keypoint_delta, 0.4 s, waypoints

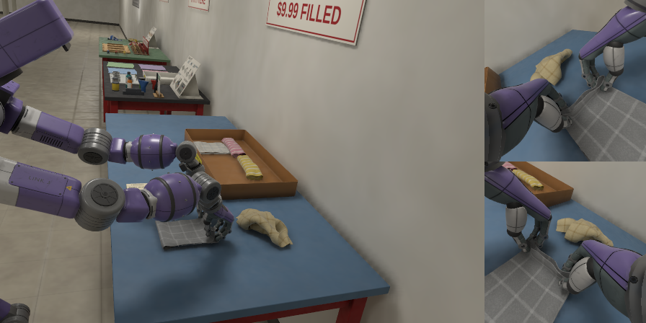R -16 665 1030, -24 97 10, 81 14 57, 4, tips 15 39 123, 21 57 125, 4 58 125, -13 58 122. L -49 664 1130, -13 97 -23, -99 -14 -2, 2, tips 15 -38 124, 21 -56 125, 4 -55 125, -12 -53 122. Base. Camera 694, 5 37 93, 99 -12 0

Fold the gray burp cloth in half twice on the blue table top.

R507499502494501496518503512t500491502i500506501m500505501r500505500 L506499502492501500524503500t500508501i500492500m500492501r500489500 B500500500
